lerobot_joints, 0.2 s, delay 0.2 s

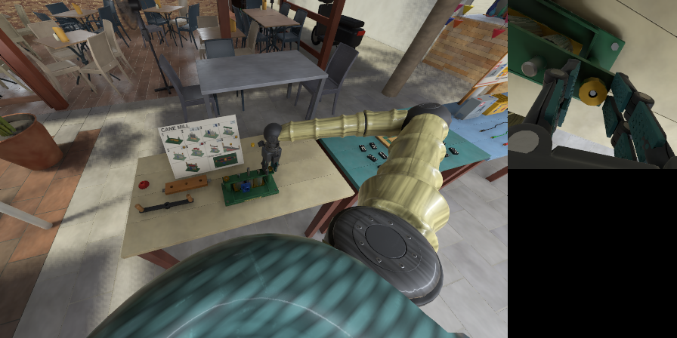R joints 80 78 78 121 77 73 52, 554 -427 136, 0 0 -100, -13 -99 0, 39. Torso joints 799. Base. Head -33 51. Camera 114 -43 842, 53 -34 -78, -54 -84 0
{"j1.pos": 80.2, "j2.pos": 78.4, "j3.pos": 78.4, "j4.pos": 121.2, "j5.pos": 77.0, "j6.pos": 73.0, "j7.pos": 52.3, "grip.pos": 35, "t1.pos": 798.9, "forward.pos": 0.0, "left.pos": 0.0, "turn_left.pos": 0.0, "pan.pos": -33.0, "tilt.pos": 50.9}

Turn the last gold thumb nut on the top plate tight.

{"j1.pos": 82.4, "j2.pos": 78.3, "j3.pos": 76.0, "j4.pos": 121.2, "j5.pos": 77.2, "j6.pos": 72.6, "j7.pos": 4.9, "grip.pos": 35, "t1.pos": 798.7, "forward.pos": 0.2, "left.pos": 0.0, "turn_left.pos": 0.0, "pan.pos": -32.9, "tilt.pos": 50.9}
